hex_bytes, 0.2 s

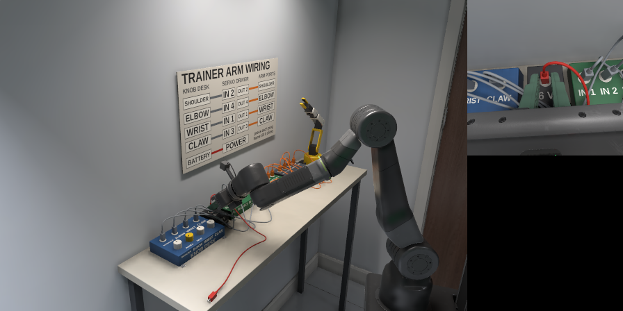R -72 585 1112, -58 68 46, 61 -1 79, 17. Base. Camera 1463, 0 34 94, 100 1 0

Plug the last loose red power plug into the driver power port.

800800800800800800C40800800800
